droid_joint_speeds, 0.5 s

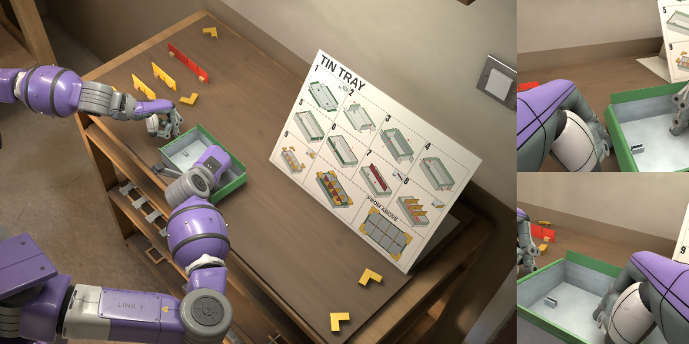R joints 100 46 -80 111 -146 44 -101, 587 -43 27, 17 45 -87, 96 11 25, 0, tips 21 44 80, 18 45 124, 6 44 74, -10 40 66. L joints 96 48 -71 112 41 -52 82, 584 67 39, 13 -50 -85, -99 -5 -12, 0, tips 21 -44 80, 18 -46 124, 6 -44 74, -10 -40 66. Torso joints 330. Base. Camera 96 -785 1184, 39 45 -80, 74 -67 -1

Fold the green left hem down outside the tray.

[0.00, 0.00, 0.00, -0.01, 0.00, 0.00, 0.00, 1.00, 0.000, 0.000, 0.000, 0.000, 0.003, 0.000, 0.000, 0.000, 0.000, 0.000, 0.000, 0.000, 0.06, 0.06, -0.05, 0.00, 0.07, 0.05, -0.02, 1.00, 0.000, 0.000, 0.000, 0.000, 0.000, 0.000, 0.000, 0.000, 0.000, 0.000, 0.000, 0.000, 0.001, 0.000, 0.000, 0.000]
